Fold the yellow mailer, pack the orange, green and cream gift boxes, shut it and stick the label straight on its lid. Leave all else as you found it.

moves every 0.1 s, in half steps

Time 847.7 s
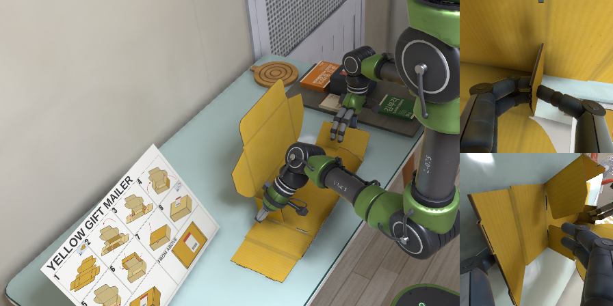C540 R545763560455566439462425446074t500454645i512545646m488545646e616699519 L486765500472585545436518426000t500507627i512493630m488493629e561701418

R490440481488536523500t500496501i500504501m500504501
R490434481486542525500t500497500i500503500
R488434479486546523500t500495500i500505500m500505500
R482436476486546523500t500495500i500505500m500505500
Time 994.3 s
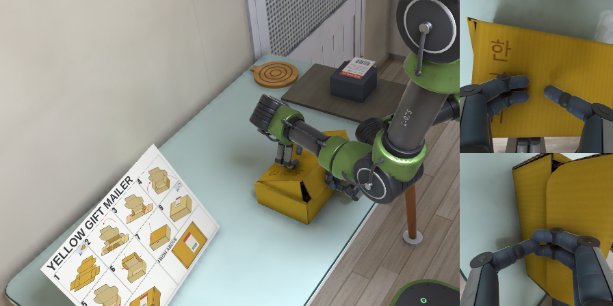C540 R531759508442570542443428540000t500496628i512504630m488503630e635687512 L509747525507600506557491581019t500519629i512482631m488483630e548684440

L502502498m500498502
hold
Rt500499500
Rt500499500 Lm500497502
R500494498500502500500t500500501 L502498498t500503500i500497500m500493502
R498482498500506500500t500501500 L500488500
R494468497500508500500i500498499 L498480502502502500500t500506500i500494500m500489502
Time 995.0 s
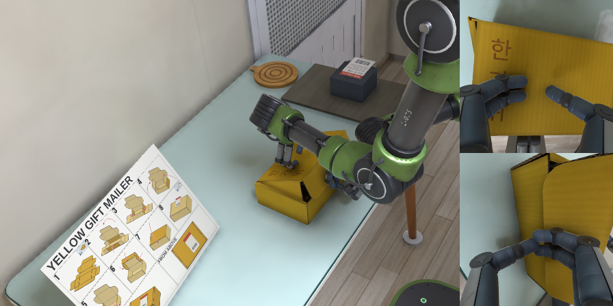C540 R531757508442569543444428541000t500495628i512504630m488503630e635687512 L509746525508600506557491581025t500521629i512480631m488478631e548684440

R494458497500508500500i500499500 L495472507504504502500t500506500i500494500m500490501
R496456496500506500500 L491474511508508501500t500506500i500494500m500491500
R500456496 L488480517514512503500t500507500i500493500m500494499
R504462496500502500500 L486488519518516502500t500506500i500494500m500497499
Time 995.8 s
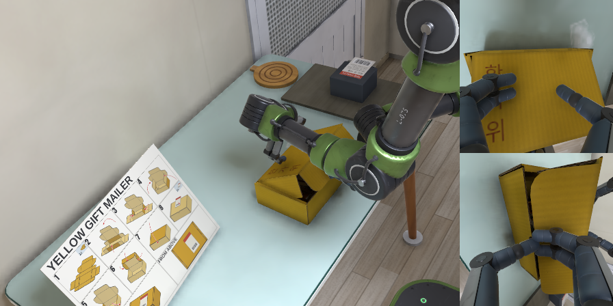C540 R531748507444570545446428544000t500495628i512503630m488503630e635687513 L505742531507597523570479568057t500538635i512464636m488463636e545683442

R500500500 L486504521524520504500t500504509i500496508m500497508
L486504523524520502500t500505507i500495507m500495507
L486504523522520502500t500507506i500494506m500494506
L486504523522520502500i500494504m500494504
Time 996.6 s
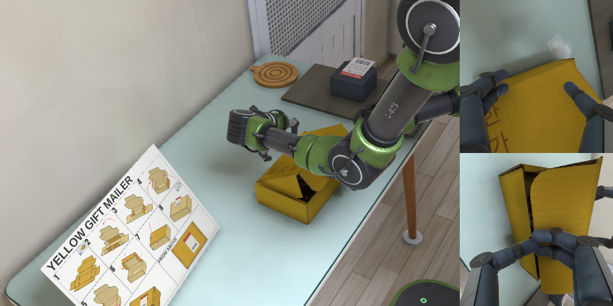C540 R531748507444570545446428543000t500495628i512503630m488503630e635687513 L499744540513588546585466541086t500552645i512449646m488449646e537680447

L490518519518516502500t500506500i500494500m500494500
Rm500499500 L493522515514512501500
L497528506
L500526502
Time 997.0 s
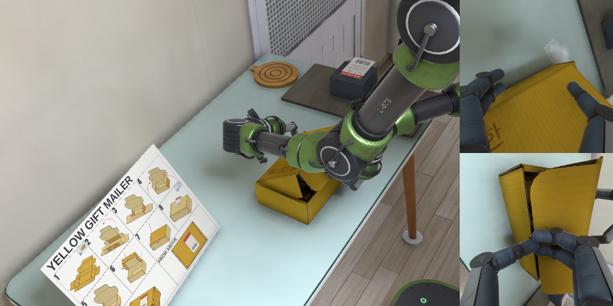C540 R531748507444570545446428544000t500495628i512503630m488503630e635687513 L498748543516584552587464533094t500556645i512445646m488445646e532677451

hold
L502506498
hold
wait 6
L519508510
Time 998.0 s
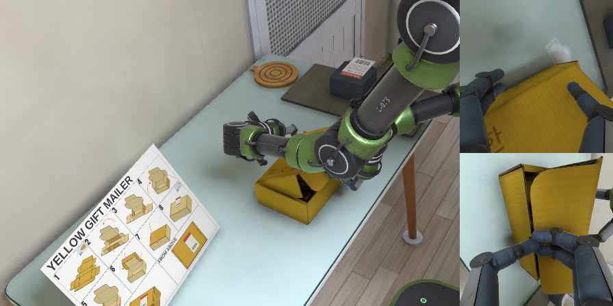C540 R531748507444570545446428544000t500495628i512503630m488503630e635687513 L498749543516584552587464533095t500556645i512445646m488445646e531676452

R500502500 L536516519
R494510505 L538518516
R487520511 L525514508
R485520513t500501500 L510506499
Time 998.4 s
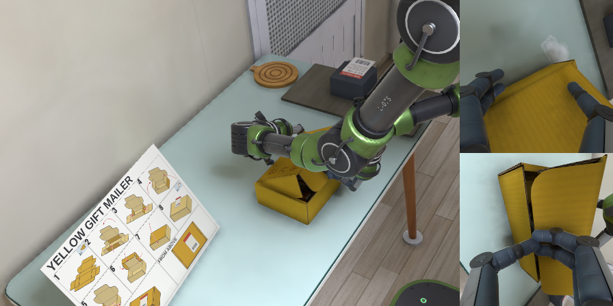C540 R530749508444570545446428544000t500495628i512503630m488503630e634687512 L503752545515584551587464533095t500556645i512445646m488445646e533677453

R485516513
R487510511
R487510511
R489510509
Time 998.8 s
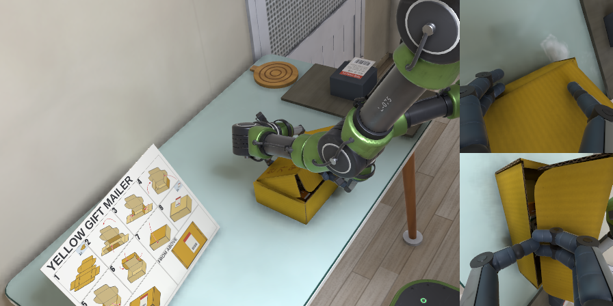C540 R527752510444569545446428543000t500495628i512504631m488503630e632687512 L503753545515584552587464533095t500556645i512445646m488445646e533677453

R493510507
R496506504
R498504502
hold
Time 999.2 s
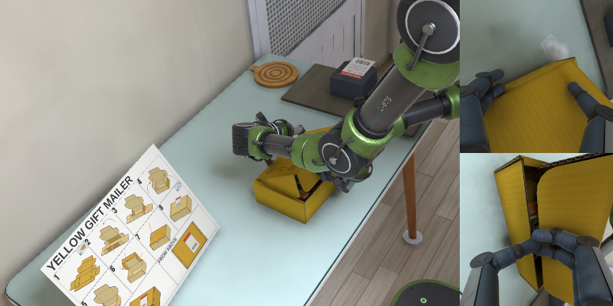C540 R526753511444569545446428543000t500495628i512504631m488503630e631687511 L503753545516584552587464533095t500556645i512445646m488444646e533677453

hold
hold
hold
hold
R494500503500502500500
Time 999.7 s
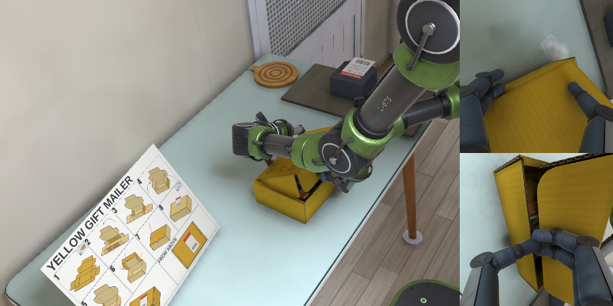C540 R526753511444569545446428543000t500495628i512504631m488503630e631687511 L503753545516584552587464533095t500556645i512445646m488444646e533677453

R490502505500504500500 L502500500
R492508505 L502502500m500500501
R498514500 L500506500
R504516498 L500510500
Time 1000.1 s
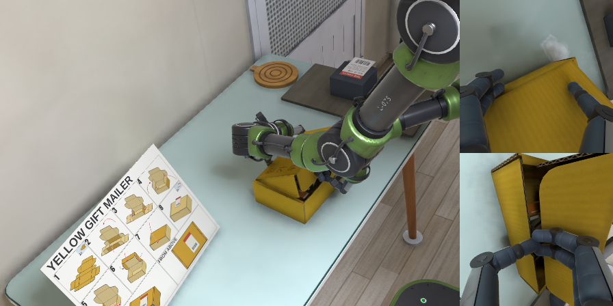C540 R525754511445569546447428544000t500495628i512503630m488503630e630687511 L503753545516584552587464533096t500557645i512445646m488444647e533676453

R506516495 L500514502
R506514495 L500514500m500501500
R504514496 L500514500
R504512498 L500512500t500497501
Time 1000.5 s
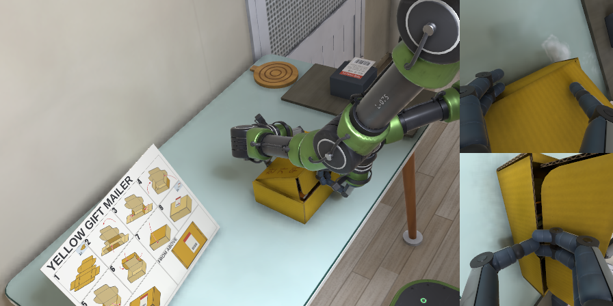C540 R526757510445569546447428544000t500495628i512503630m488503630e630687511 L503754545516584552587463532098t500560645i512445646m488444647e531675455

R504510498 L502512500t500496501
L502510500t500495501
Lm500501499
L502508500498500504500t500494501
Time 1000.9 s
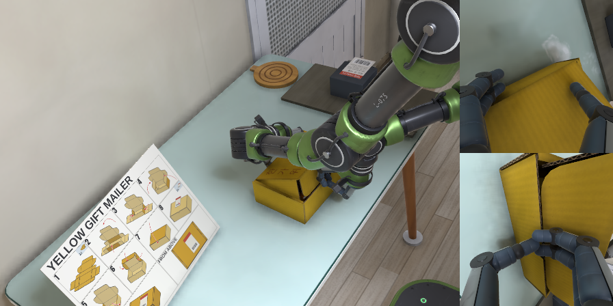C540 R526758510445569546447428544000t500495628i512503630m488503630e630687511 L502755546517584552587463532098t500560645i512445646m488446646e530675456

R500500500 Lt500493501
Lt500492502
Lm500499500
Lt500491502
hold
Lt500490501
hold
Lt500490501
Lt500490501
Lt500490501
hold
Lt500490501
hold
hold
Lt500490502
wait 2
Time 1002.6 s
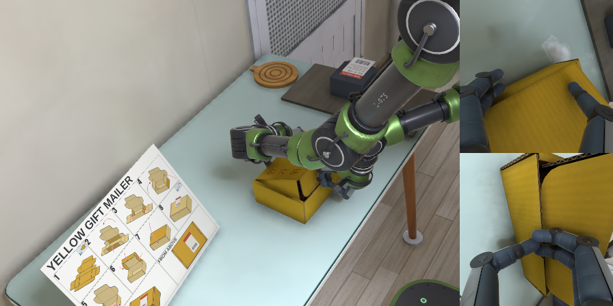C540 R526758510445569546447428544000t500495628i512503630m488503630e630687511 L502755546517583553587462532095t500557646i512445646m488445646e530675456

hold
hold
hold
Lt500490501
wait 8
Rm500501500
Rm500501500
Lt500491500
Rm500500499
Rm500500499
Rm500499500
Rm500500501
Rm500500501
Lt500492501
Rt500500501
Rt500500501m500500499
Rt500501500 Lt500492502
Rt500500499
hold
Lt500492501
Rt500501500
R500500500 Lt500493501
R500504500 L504512496
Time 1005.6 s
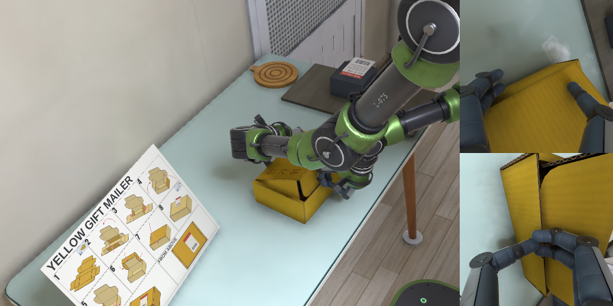C540 R526758510445569546447428544000t500495628i512503630m488503630e630687511 L502755546516583553587462533094t500556646i512445646m488445646e530675456

R500506500 L504516496
R500506500 L504518498
R498504500
L504516498
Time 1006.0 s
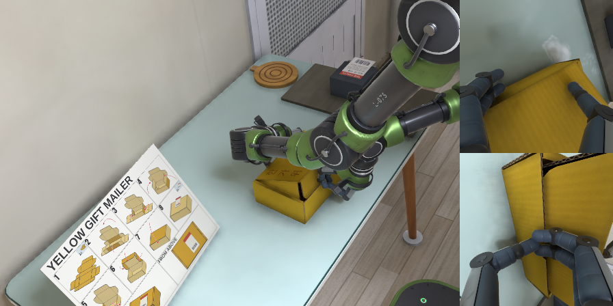C540 R527759510445569546447428544000t500495628i512503630m488503630e630687511 L502756546517583553587462532095t500557646i512445646m488445646e530674456

L504514498
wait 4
Lm500499501
hold
hold
Lt500491501
hold
hold
hold
Lm500501499
hold
R500498500
R510482499494506501500
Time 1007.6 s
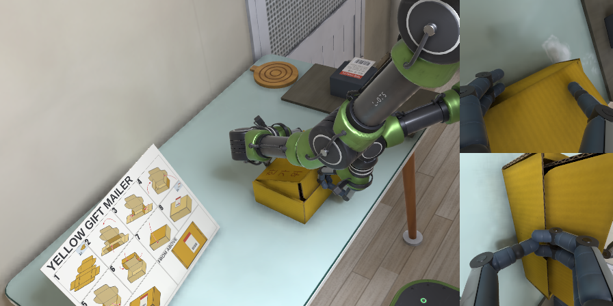C540 R526760510445569546447428544000t500495628i512503630m488503630e629687511 L502756546517583553587462532095t500557645i512445646m488445646e529674457

R526460496488514499500
R534438501476526500500
R533426509466540503500m500499500 Lt500491501
R522424524460550506500
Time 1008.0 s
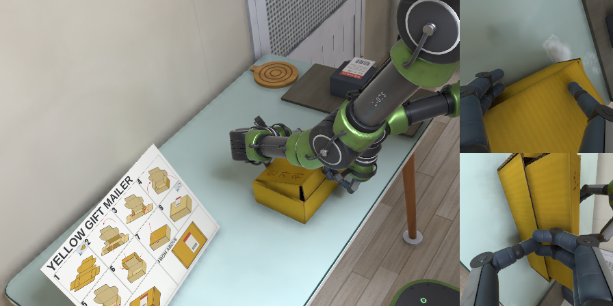C540 R531751510450574545454434559000t500495628i512504631m488504630e635687512 L502756546517583553587462532095t500557645i512445646m488444646e530674456

R511430533458554506500
R497448549456554504500
R482466562456554504500
R469482573456554504500 Lm500501501
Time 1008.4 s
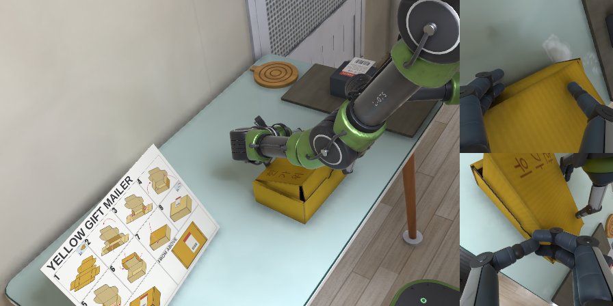C540 R532741517462584538479452585000t500495628i512504631m488504631e635687511 L502756546517583553587462532095t500556645i512445646m488444646e530674456

R465490578458552506500
R465504574462548506500
R468520565470540505500t500501500
R478532542480526502500
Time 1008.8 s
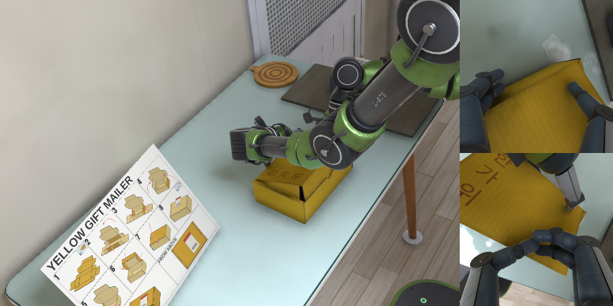C540 R526742530469591528506473596000t500495628i512504631m488504631e628687511 L502756546517583553587462532095t500556645i512445646m488444647e530674456

R494532519490514501500
R504530500 L502506498t500492502
R509526493 L502500498t500491501i500502500
R509526491 L500486500t500494500i500503500m500502500
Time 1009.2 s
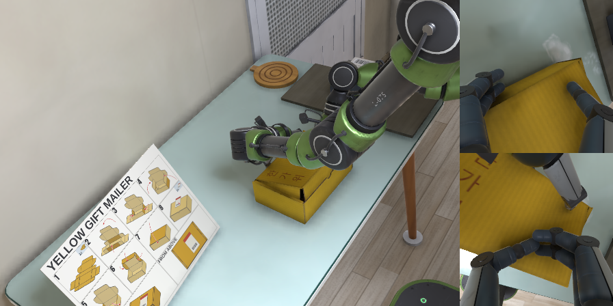C540 R525747532470592525512478597000t500495629i512504631m488504631e627687511 L502756546516584552587463532092t500554646i512445646m488444647e530674456

R509524493 L498474502t500491500i500508501m500507501
R509526493 L494458505t500483499i500516500m500516500
R509526493 L494448505t500502500i500502500m500503500
R507526493 L496456502m500499499
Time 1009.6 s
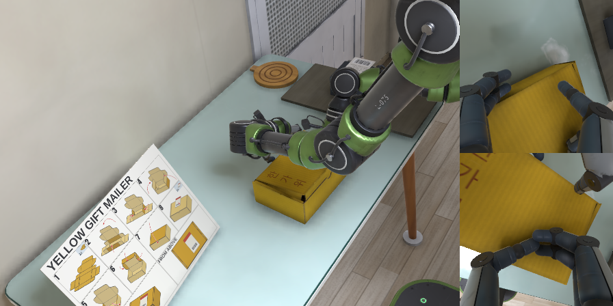C540 R526752531470592525512477597000t500495629i512504631m488504631e628687511 L502751546515584552587464533068t500541646i512456647m488455647e532676454

R506524495
R504520498 L500490500
hold
Rm500499500 L500498500
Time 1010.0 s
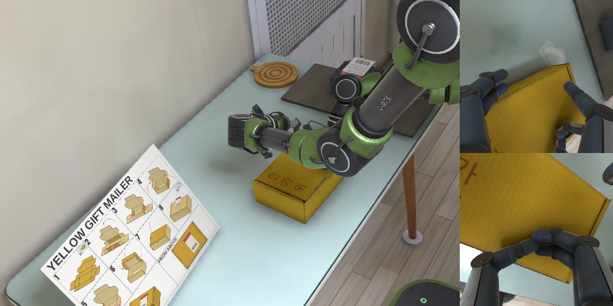C540 R527755531471592525512477597000t500495629i512504631m488504630e628687511 L501747547515584552588464533084t500551646i512450647m488450647e533676453

hold
R502498498
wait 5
R500492502 L502500498
R498486502 L502502498498500498500
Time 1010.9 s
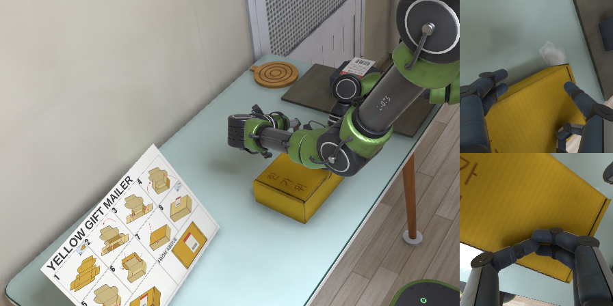C540 R527755531470592525512477597000t500495629i512504631m488504631e628687511 L501748547515584552588464533084t500551646i512450647m488450647e533676453

R498492502
R500506498
R504516498
R504518496
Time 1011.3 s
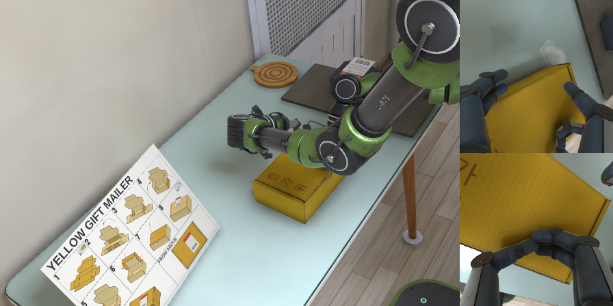C540 R526755531470592525512477597000t500495629i512504631m488504631e628687511 L501748547516585551587464533084t500551646i512450647m488450647e532676454

R504516498
R504514498
R502508498
hold
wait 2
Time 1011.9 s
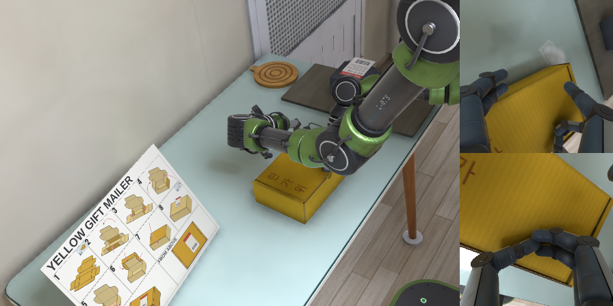C540 R526757531470592525512477597000t500496629i512504631m488504629e627687511 L501748547516585551587464533084t500551646i512450647m488450647e532676454

hold
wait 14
R515478505 L475482472496500502500t500498500i500503500m500504500
R529452511 L448466445490500503500t500492497i500509496m500509496
R548436523 L422466425481502508500t500489493i500512492m500512492
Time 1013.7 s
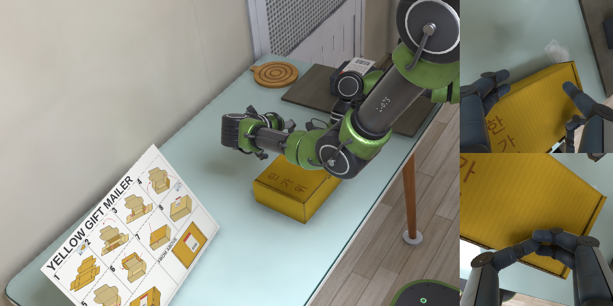C540 R529752532470592525512478597000t500495629i512504631m488504631e629687510 L496745542515586548588466534074t500546645i512456645m488456645e532677452

R565438530 L412478420471502511500t500488489i500513487m500513487
R578450537 L406490423463502514500t500487486i500512487m500512487
R578458537 L404496423457502512500t500495498i500501500m500501500
R557472527 L402500425455502514500t500490497i500506499m500506499
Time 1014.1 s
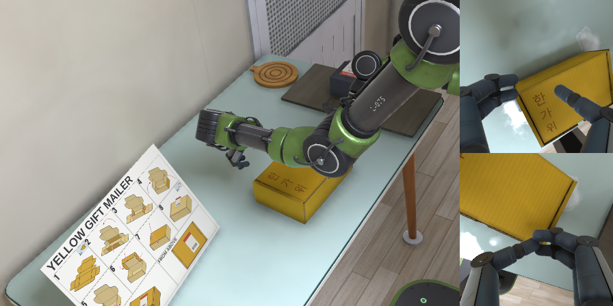C540 R542744538470592525512478597000t500495629i512504631m488504631e638687506 L480743528509595529590480538051t500534634i512466635m488466635e526674452

R529484513 L402500425455502514500t500496496i500505497m500505497
L402500423455502514500t500492494i500509494m500510494
L409500426459502514500t500495496i500507496m500507496
L437498448471502511500t500493499i500506499m500506499
